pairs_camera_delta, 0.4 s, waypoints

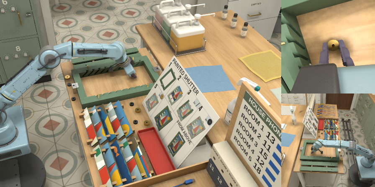R -44 -115 1784, 43 55 72, 34 64 -69, 25. Base. Camera 1968, 2 -74 -67

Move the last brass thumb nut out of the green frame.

position x=-19 y=-16 z=-28 rotation rx=+0.0 ry=-0.4 rz=-0.3 grip=-25 | base forward=+0 left=+0 turn_left=+0.0
